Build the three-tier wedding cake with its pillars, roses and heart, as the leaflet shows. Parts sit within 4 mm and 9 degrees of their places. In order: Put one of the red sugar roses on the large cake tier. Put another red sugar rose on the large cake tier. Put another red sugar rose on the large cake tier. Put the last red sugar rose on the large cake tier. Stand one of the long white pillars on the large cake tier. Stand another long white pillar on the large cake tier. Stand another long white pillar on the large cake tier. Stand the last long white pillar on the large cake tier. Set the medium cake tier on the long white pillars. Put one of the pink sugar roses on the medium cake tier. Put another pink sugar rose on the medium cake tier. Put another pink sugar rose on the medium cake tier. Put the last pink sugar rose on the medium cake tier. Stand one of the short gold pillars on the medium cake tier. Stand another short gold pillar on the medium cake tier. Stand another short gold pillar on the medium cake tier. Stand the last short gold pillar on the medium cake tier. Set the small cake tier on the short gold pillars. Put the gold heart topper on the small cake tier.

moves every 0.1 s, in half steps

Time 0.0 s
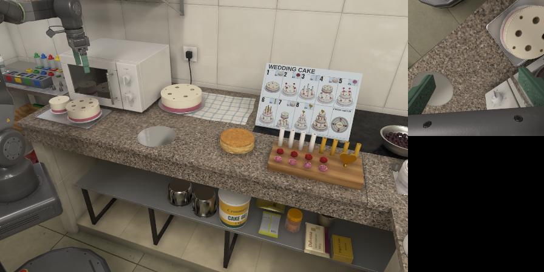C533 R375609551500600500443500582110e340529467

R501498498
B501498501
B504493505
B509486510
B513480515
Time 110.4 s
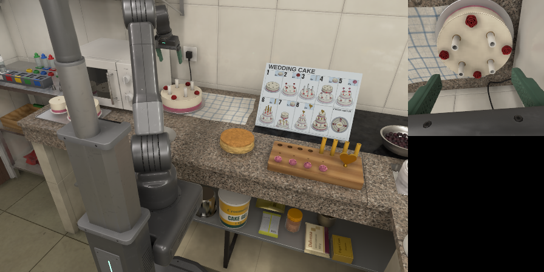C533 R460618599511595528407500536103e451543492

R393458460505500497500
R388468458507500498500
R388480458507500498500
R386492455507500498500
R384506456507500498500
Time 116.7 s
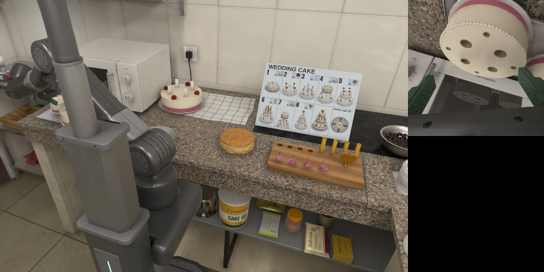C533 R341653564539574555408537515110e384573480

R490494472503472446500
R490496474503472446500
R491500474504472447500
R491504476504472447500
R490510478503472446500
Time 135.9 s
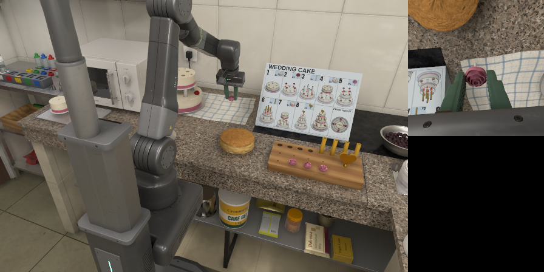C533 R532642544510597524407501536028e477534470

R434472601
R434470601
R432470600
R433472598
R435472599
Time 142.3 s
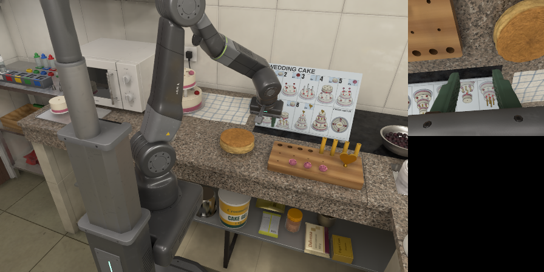C533 R563647494516588545407499536043e486531450

R565516395503500497500
R565518395503500499500
R564520399
R553526412501500498500
R541532431
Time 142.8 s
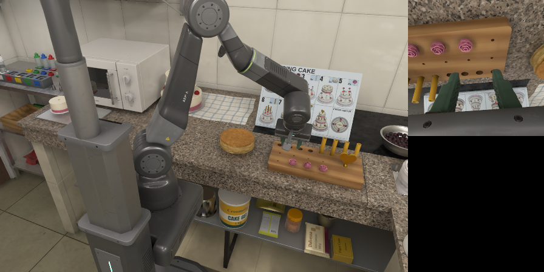C533 R580653467518586547407500536043e502536443

R523534461
R507528485
R499516497
hold
hold
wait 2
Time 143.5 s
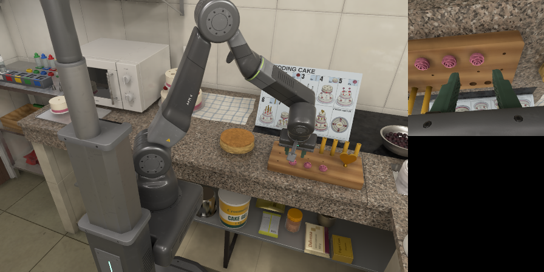C533 R582659463518587547407500536043e508538441

hold
R497498503
hold
hold
R497500501
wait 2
R500504506
R503510516
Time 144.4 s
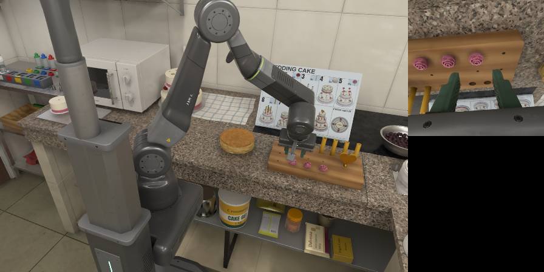C533 R582659464518587547407500536043e508539442

R509522532
R515532545
R514542547
R512550540
R507552523
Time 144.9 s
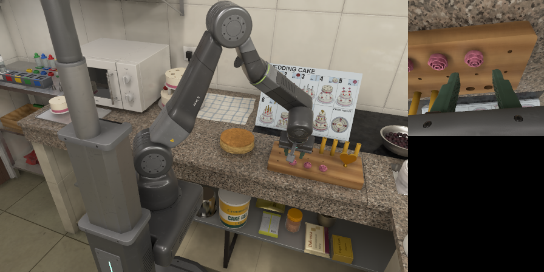C533 R586669475518587547407500536043e517544448

R500548506
R496528499
R498508499
R498500499
R498498499500500500481
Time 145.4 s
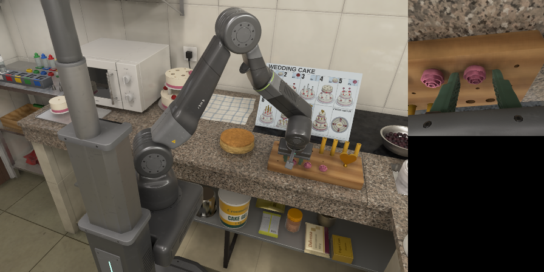C533 R586676476518587547407500536043e522548449

R498498499
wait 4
R498500499500500500494
hold
hold
R498492499
R498480499
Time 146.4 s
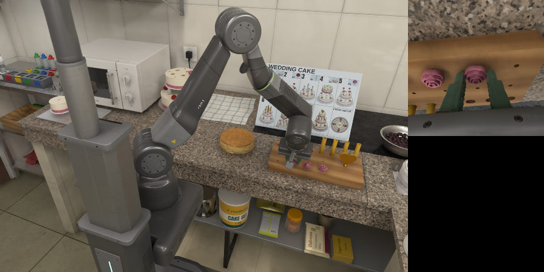C533 R586676476518587547407500536027e522547449

R497464501
R494450504
R488432517
R476424536
R456436564
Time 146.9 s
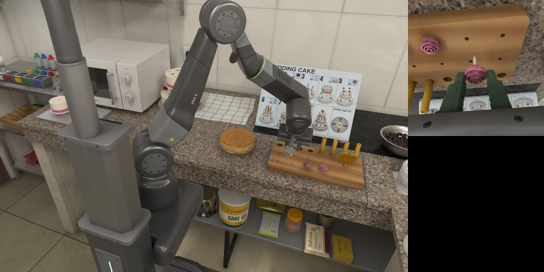C533 R584663478518587547407500536027e510540449

R440452588
R434460601
R433464605
R433466605
R432466602
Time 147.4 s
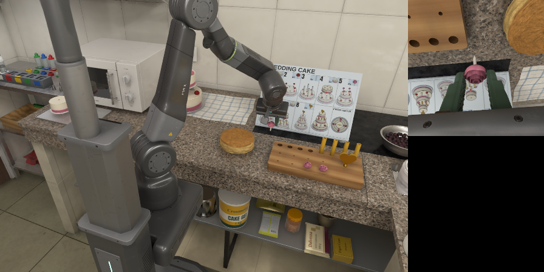C533 R566650507518587546407500536027e492534456

R432466602
R434466603
R434466603
R434466603
R432466602
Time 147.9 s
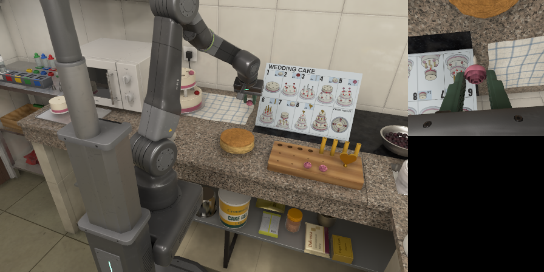C533 R550641533518587546407500536027e481532462

R432466602
R434466603
R434468603
R432470602
R432474602
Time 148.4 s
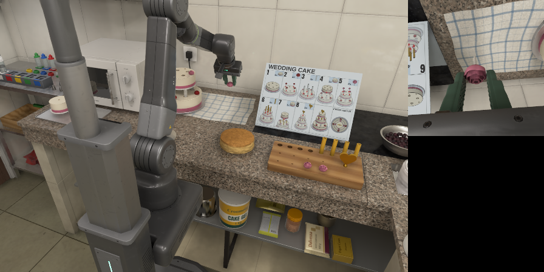C533 R530632565518587546407500536027e475534471

R430476601
R428478601
R426480600
R424482600
R425484598
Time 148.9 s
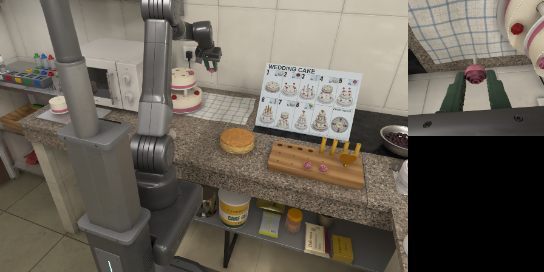C533 R510626594518587546407500536027e469540487

R425486598
R423488597
R423488597
R423490597
R426494594
